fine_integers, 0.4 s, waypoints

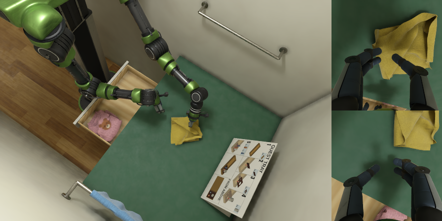R 510 -51 886, 43 5 -90, 61 -76 24, 30, tips 0 -24 146, 12 22 147, -12 23 147. L 703 -15 864, 3 3 -100, 34 -94 -2, 23, tips 0 20 146, 12 -20 147, -12 -20 147. Base. Camera 685 -501 2170, -10 33 -94, 85 51 9
51011,-5087,88636,27722,10516,6589,2955,0,-2388,14583,1151,2236,14721,-1152,2318,14708,70315,-1496,86416,-30728,-5428,-455,2282,0,2022,14567,1151,-1954,14692,-1152,-1985,14675,0,0,0

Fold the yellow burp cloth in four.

51091,-5189,88695,27723,10517,6588,2878,0,-2396,14578,1152,2162,14710,-1152,2331,14702,70425,-1459,84336,-31006,-2061,-722,2258,0,1955,14500,1152,-1953,14714,-1151,-1971,14697,9,-19,1
